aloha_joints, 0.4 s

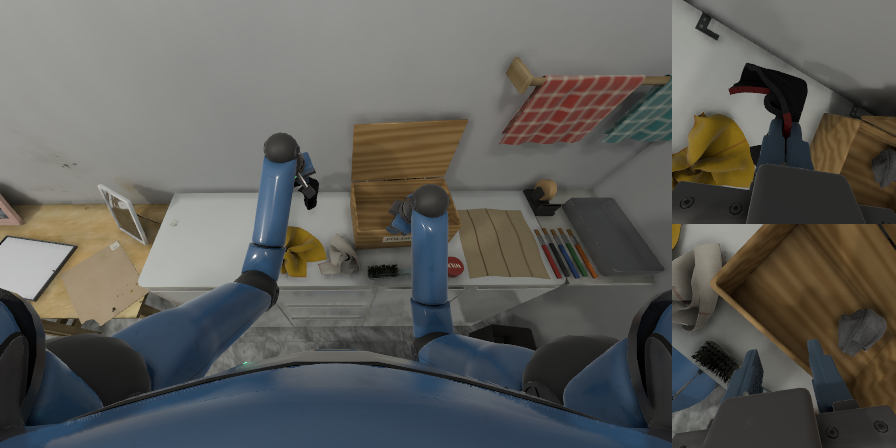R joints -3 6 122 5 -107 -54, 509 -181 188, 36 10 -93, 81 -52 26, 47. L joints -11 26 100 0 -100 31, 639 97 232, 42 -8 -90, 29 -93 22, 6. Torso joints 717. Base. Head 0 58. Camera 99 -8 832, 53 1 -85, 0 -100 -1
[-0.199, 0.462, 1.737, 0.001, -1.750, 0.542, 0.06, -0.051, 0.111, 2.130, 0.080, -1.865, -0.948, 0.50, 0.717, 0.000, 0.000, 0.000, 0.002, 1.011]

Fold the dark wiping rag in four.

[-0.198, 0.462, 1.737, 0.003, -1.750, 0.540, 0.06, -0.052, 0.111, 2.130, 0.079, -1.865, -0.948, 0.50, 0.717, 0.000, 0.081, -0.002, 0.002, 1.011]
